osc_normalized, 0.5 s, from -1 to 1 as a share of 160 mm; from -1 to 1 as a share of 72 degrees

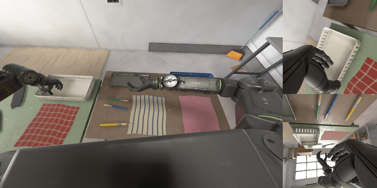R 445 22 291, 56 78 26, -43 54 -72, 45, tips 12 10 104, 18 68 106, 3 68 105, -10 69 102, -23 70 91. L 458 482 209, -20 41 -89, -88 32 35, 37, tips 12 -14 104, 18 -64 105, 3 -64 105, -10 -65 102, -23 -67 91. Base. Head -5 60. Camera 120 -4 691, 49 -4 -87, -8 -100 0

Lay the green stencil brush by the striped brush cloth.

[-0.173, -0.304, -0.432, 0.258, 0.566, -0.287, -0.12, 0.000, 0.000, 0.000, 0.000, 0.000, 0.000, 0.000, 0.000, 0.000, 0.000, 0.000, 0.000, 0.000, 0.000, 0.000, 0.145, -0.515, -0.323, -0.042, -0.049, -0.032, 0.07, 0.000, 0.000, 0.000, 0.000, 0.000, 0.000, 0.000, 0.000, 0.000, 0.000, 0.000, 0.000, 0.000, 0.000, 0.000, 0.000, 0.000, 0.000, 0.000, 0.000]
